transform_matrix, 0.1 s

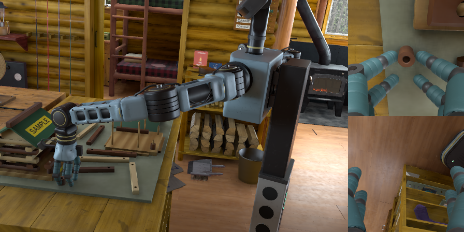R 232 -647 135, 0 0 -100, -59 81 0, 112, tips 19 -66 131, 19 66 131, -19 66 131, -19 -66 131. L 477 545 32, 0 0 -100, 36 -93 0, 22, tips 19 20 130, 19 -18 130, -19 -18 130, -19 19 130. Base. Camera -209 1324 629, 37 -87 -34, -91 -42 8
right matrix: -0.810 -0.587 -0.001 0.232 -0.587 0.810 0.001 -0.647 0.000 0.002 -1.000 0.135; gripper: 0.112; thumb: 0.019 -0.066 0.131; index: 0.019 0.066 0.131; middle: -0.019 0.066 0.131; ring: -0.019 -0.066 0.131
left matrix: 0.934 0.357 0.003 0.477 0.357 -0.934 0.001 0.545 0.003 0.000 -1.000 0.032; gripper: 0.022; thumb: 0.019 0.020 0.130; index: 0.019 -0.018 0.130; middle: -0.019 -0.018 0.130; ring: -0.019 0.019 0.130
base: 0.000 0.000 0.000

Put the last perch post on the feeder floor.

right matrix: -0.810 -0.587 -0.001 0.231 -0.587 0.810 0.002 -0.647 0.000 0.002 -1.000 0.135
left matrix: 0.934 0.357 0.003 0.477 0.357 -0.934 0.001 0.544 0.003 0.000 -1.000 0.032; gripper: 0.017; thumb: 0.019 0.018 0.131; index: 0.019 -0.015 0.131; middle: -0.019 -0.015 0.131; ring: -0.019 0.018 0.131
